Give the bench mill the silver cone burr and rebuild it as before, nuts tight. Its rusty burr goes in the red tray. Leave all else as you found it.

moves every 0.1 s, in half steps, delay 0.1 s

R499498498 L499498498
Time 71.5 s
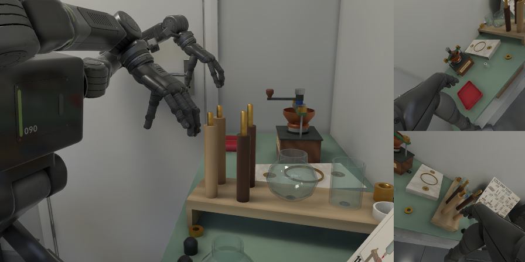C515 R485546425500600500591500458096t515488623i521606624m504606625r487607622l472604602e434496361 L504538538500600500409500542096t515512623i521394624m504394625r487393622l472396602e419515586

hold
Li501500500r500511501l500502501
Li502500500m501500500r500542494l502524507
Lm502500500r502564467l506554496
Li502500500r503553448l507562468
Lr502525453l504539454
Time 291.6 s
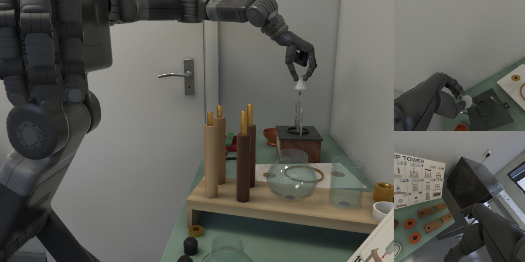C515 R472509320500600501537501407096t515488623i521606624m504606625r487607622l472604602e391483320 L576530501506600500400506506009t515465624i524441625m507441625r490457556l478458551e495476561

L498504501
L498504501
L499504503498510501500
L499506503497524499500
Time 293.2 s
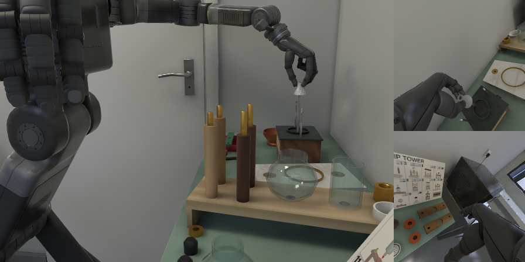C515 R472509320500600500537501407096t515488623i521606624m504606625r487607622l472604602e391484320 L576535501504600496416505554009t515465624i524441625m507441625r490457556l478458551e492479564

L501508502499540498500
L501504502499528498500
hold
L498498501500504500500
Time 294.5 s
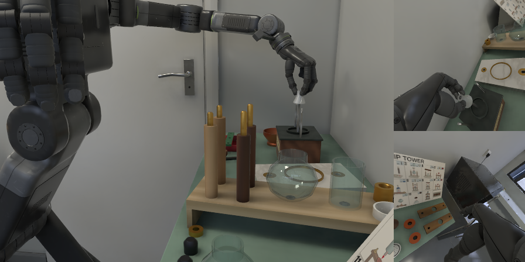C515 R472509320500600501537501407096t515488623i521606624m504606625r487607622l472604602e391484320 L576543501503600495428506569009t516464623i524440625m506441625r490457556l478458551e493486562

L503540505482500518500
L505536506476502525500t501491497e514530473
L505534506472502529500
L505532506471502527500m500502499
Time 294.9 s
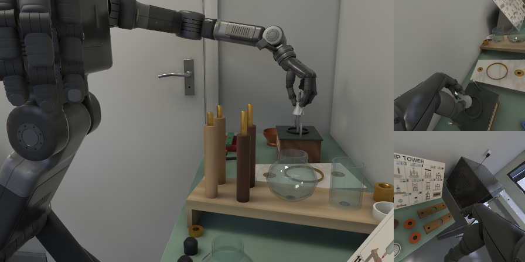C515 R472509320500600501537501407096t515488623i521606624m504606625r487607622l472604602e391484320 L576551502490598482428505569009t516464623i524440625m506441625r490457556l478458551e496492557

L503538505477502522500
L502542504483502515500
L499544503
L499540503
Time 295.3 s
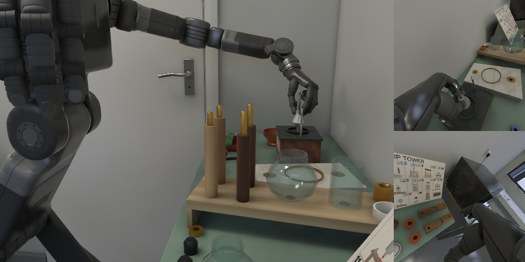C515 R472509320500600501537501407096t515488623i521606624m504606625r487607622l472604602e391484320 L576558502477592469428506569010t516465623i524440625m506440625r490457556l478458551e499499551

L498530501
L498520501
hold
hold
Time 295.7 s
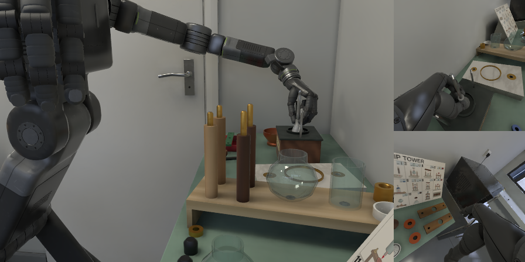C515 R472509320500600501537501407096t515488623i521606624m504606625r487607622l472604602e391484320 L576564502477592468428506569010t515464623i524440625m506440625r490457556l478458551e499502549

L499502503
hold
Lt501492498m500504499
Lt501496499i499504499m500502500
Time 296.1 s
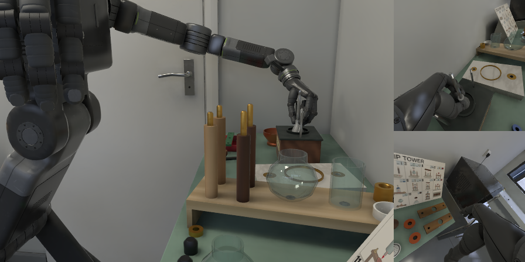C515 R472509320500600501537501407096t515488623i521606624m504606625r487607622l472604602e391484320 L576564502477592468428506569010t515464623i524440625m506440625r490457556l478458551e499502549

Lt500499500i500500501m500500501
L501500502t500501500i500499500m500499500
Lt500502500i500498500m500498500
L500498500t500502500i500498499m500497499
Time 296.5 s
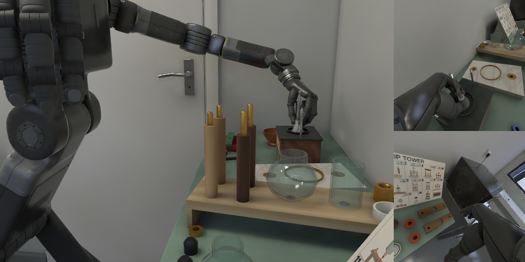C515 R472509320500600501537501407096t515488623i521606624m504606625r487607622l472604602e391484320 L576564502477592469428506569012t515466624i524439626m506439626r490457556l478458551e499502549

Lt500503500i500497500m500497500
Lt500505500i500495500m500496500r500502504l501502502
Lm500496500r500501503l500501503
L499494503t500504501i499498500r500502507l501502505
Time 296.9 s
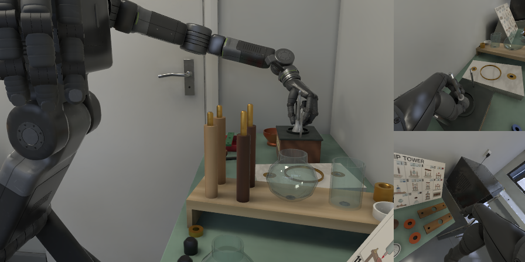C515 R472509320500600501537501407096t515488623i521606624m504606625r487607622l472604602e391484320 L576564502477592469428506569020t515470624i524434626m506435625r490458558l478459552e499502549

L499488503r500500504l500501504
L499472503r500500504
L500454500t500501500r500500502l500500502
L500428500r500500502
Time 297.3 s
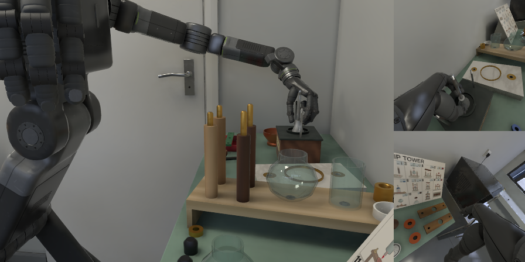C515 R472509320500600501537501407096t515488623i521606624m504606625r487607622l472604602e391484320 L576561502477592469428506569025t515473625i523433626m506433625r490458563l478460557e498500551

L500408500l501500502e498452523
L499396503r500500502e499442525
L498394501t500502500i500497500m501498500r500501501
L487402495501498502500t500508500i500492500m501492500r500501501
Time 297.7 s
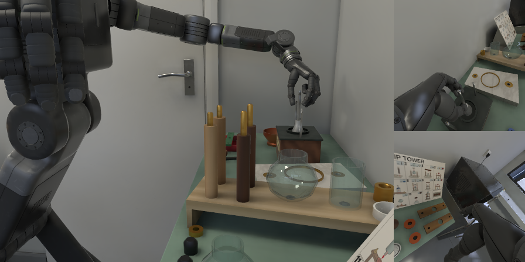C515 R472509320500600501537501407096t515488623i521606624m504606625r487607622l472604602e391484320 L576544502477592469428506569026t515473624i523433626m506433625r490459565l479461559e498490555

L472414491501494502500t500513500i500487500m500487500r500501501l500500501
L442468481501494502500t500517500i500483500m500483500
L418524472501494502500t500513500
L400566466501494502500
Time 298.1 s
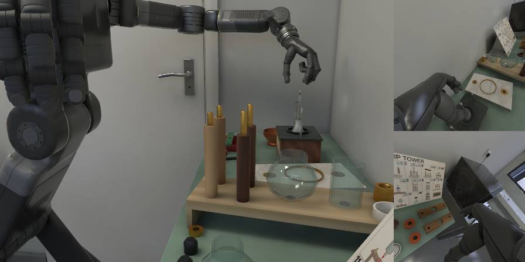C515 R472509320500600501537501407096t515488623i521606624m504606625r487607622l472604602e391484320 L570532499478592469426505567055t515488625i523418626m506418625r490460566l479461560e492486564

L400572466501494502500e448506549
L397572465501494502500
L401568463501494502500
L399570464501494502500
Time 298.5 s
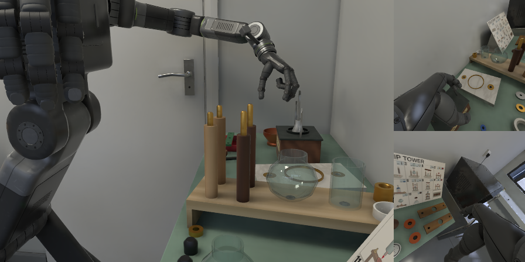C515 R472509320500600501537501407096t515488623i521606624m504606625r487607622l472604602e391483320 L551546493478593469423503564064t515493625i523414626m506414625r490460566l479461560e483487572

L401570465501494502500
L400570466501494502500
L399572464501494502500
L401570463501494502500
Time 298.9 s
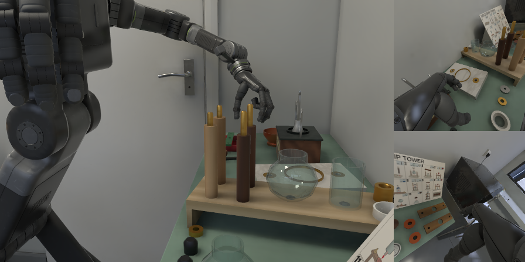C515 R472509320500600501537501407096t515488623i521606624m504606625r487607622l472604602e391483320 L531560486479593469420502560064t515493625i523414626m506414625r490460566l479461560e478490575

L404572466502494504500
L417576471501494502500
L439576478501494502500
L463566487
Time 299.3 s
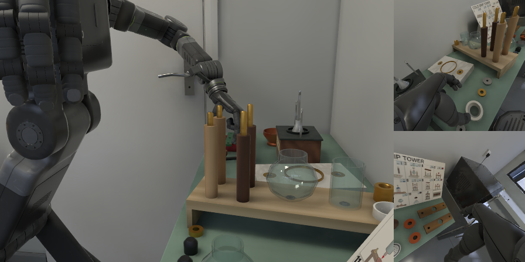C515 R472509320500600501537501407096t515488623i521606624m504606625r487607622l472604602e391483320 L514574480479593469418501557064t515493625i523414626m506414625r490460566l479461560e475499574

L487546495
L498526501500498500500
hold
hold
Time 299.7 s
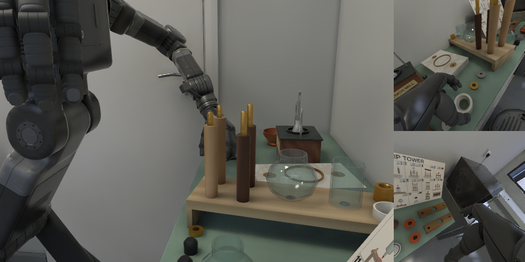C515 R472509320500600501537501407096t515488623i521606624m504606625r487607622l472604602e391483320 L511582478479592468417500556064t515493625i523414626m506414625r490460566l479461560e475504573

hold
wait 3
L504500500
hold
hold
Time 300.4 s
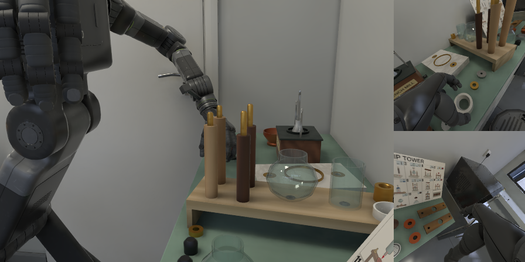C515 R472509320500600501537501407096t515488623i521606624m504606625r487607622l472604602e391483320 L511582478479593468417500556064t515493625i523414626m506414625r490460566l479461560e475504573

hold
L501508502
L503516501
L503526501502500499500
L503528501
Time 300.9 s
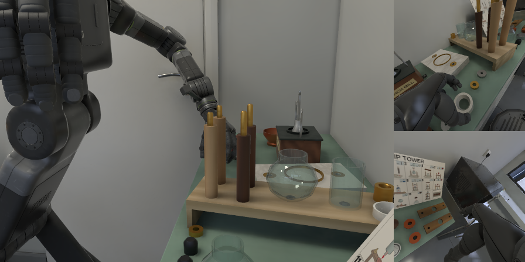C515 R472509320500600501537501407096t515488623i521606624m504606625r487607622l472604602e391483320 L511584478479593468417500556064t515493625i523414626m506414625r490460566l479461560e475505572

L501528502
L501520502t500496500i500501500m500503500
L500512500t500494500i500507500m500508500
L500506500i500510500m500510500
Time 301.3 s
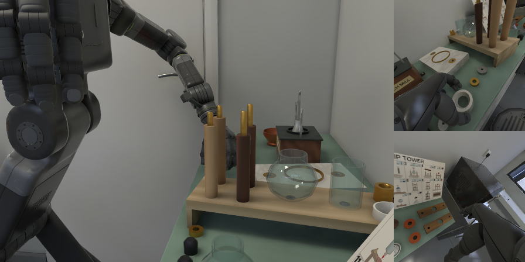C515 R472509320500600501537501407096t515488623i521606624m504606625r487607622l472604602e391483320 L511589478479593469417500556062t515491625i523414626m506415625r490460566l479461560e475508571

Lt500495500i500509500m500505500
Lt500496500m499500500
Li500501500m500501500
Lt501489499i500504499m500505499r500500497l500500498
Lt501483497i499507498m500508498
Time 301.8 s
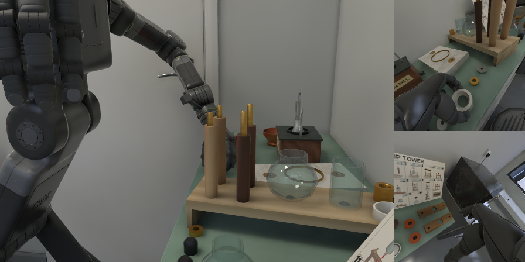C515 R472509320500600501537501407096t515488623i521606624m504606625r487607622l472604602e391483320 L511589478479593469417500556051t515487625i524421626m506421625r490460566l479461559e475508571

Lt501483497i499508498m500508498r500500497l501500497
Lt501482497i499510498m500510498r500500497l501499497
L503496501i499510499r500500497
L501494502r500500497l500500498
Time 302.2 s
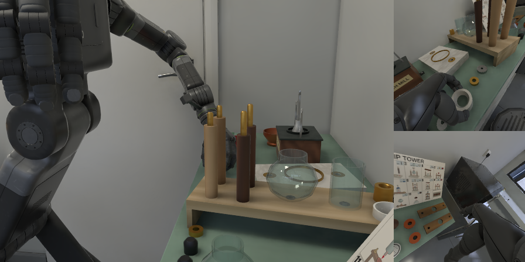C515 R472509320500600501537501407096t515488623i521606624m504606625r487607622l472604602e391483320 L511589478479593469417500556049t515486624i524422625m506422625r490460562l479460556e475508571

L501482502r500500497l500500498
L500466500e506474508
L511444504500502500500r500499497l500499498e511456510
L527422509500504500500e517438512
